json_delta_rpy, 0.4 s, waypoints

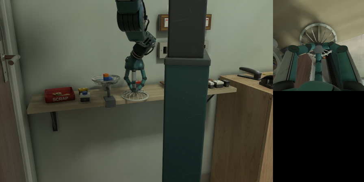R 128 -407 46, -1 0 -100, -92 39 0, 25, tips 0 -20 151, 18 10 152, -19 11 152. Base. Camera -126 700 365, 21 -94 -28, -98 -21 -1

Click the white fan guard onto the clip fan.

{"arm": {"position": {"x": 0.0, "y": -0.5, "z": 34.7}, "thumb": {"thumb_x": 0.0, "thumb_y": 32.7, "thumb_z": -21.1}, "index": {"index_x": -40.2, "index_y": -22.5, "index_z": -34.3}, "middle": {"middle_x": 40.6, "middle_y": -23.8, "middle_z": -35.5}}}
